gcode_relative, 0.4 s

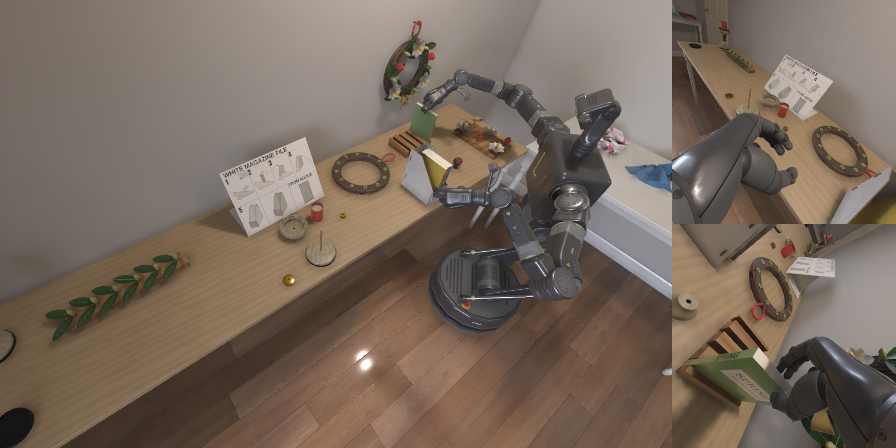R 563 -487 1013, 33 -26 -91, 62 78 0, 26, tips 15 26 124, 24 67 126, 6 67 125, -10 40 66, -22 39 60. L 470 231 1116, 37 -70 -62, -88 -47 0, 24, tips 15 -27 124, 24 -66 126, 7 -67 126, -10 -40 66, -21 -39 59. Base. Camera 670 1165 1961, 13 -61 -78, -96 -26 4

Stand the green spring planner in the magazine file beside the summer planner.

T1 G91 G1 X-0.5 Y-0.4 Z-2.4 A0.0 B0.0 C0.0 S6.5
T1 M100 (thumb) 0.9 11.8 -3.0
T1 M100 (index) -0.9 -7.0 -1.9
T1 M100 (middle) 0.0 -5.9 -1.9
T1 M100 (ring) 0.0 0.0 -1.1
T1 M100 (little) -0.1 0.1 -1.1
T2 G91 G1 X0.0 Y0.0 Z0.0 A0.0 B0.0 C0.0 S24.5
